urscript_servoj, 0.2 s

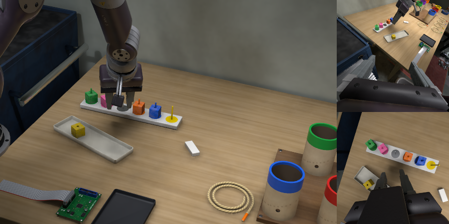R joints 19 46 24 84 67 17 -104, 549 -299 80, 39 14 -91, 36 -93 1, 37. L joints 5 6 59 109 104 52 9, 373 47 175, 32 -73 -60, -91 -42 3, 94. Torso joints 798. Camera -555 -598 782, 83 13 -54, 19 -98 6
servoj([0.3400, 0.8024, 0.4241, 1.4610, 1.1649, 0.2929, -1.8150]) # right
rq_move(153) # right
servoj([0.0920, 0.1115, 1.0212, 1.8980, 1.8103, 0.8994, 0.1641]) # left
rq_move(0) # left
set_torso([0.798])

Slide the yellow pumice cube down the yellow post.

servoj([0.3155, 0.7744, 0.4356, 1.5288, 1.2407, 0.3329, -2.0224]) # right
servoj([0.0919, 0.0896, 1.0447, 1.8838, 1.8015, 0.8962, 0.1789]) # left
